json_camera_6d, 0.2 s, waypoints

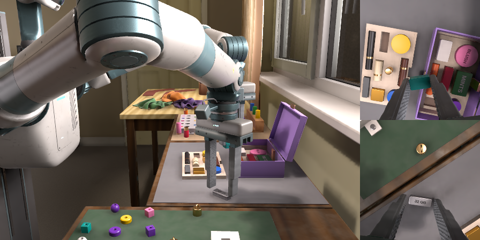R 99 155 758, 1 97 23, -70 -16 70, 53. L 147 58 942, 1 97 24, 95 -9 30, 38. Base. Camera 1091, -2 -97 -23
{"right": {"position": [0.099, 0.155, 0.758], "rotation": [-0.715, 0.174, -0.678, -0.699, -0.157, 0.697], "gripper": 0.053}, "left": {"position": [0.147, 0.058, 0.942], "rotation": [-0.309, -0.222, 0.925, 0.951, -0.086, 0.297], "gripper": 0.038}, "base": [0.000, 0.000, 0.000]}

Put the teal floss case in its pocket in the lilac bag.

{"right": {"position": [0.099, 0.156, 0.758], "rotation": [-0.715, 0.172, -0.678, -0.699, -0.155, 0.698], "gripper": 0.053}, "left": {"position": [0.174, 0.067, 0.901], "rotation": [-0.122, -0.232, 0.965, 0.992, -0.049, 0.113], "gripper": 0.032}, "base": [0.000, 0.000, -0.001]}
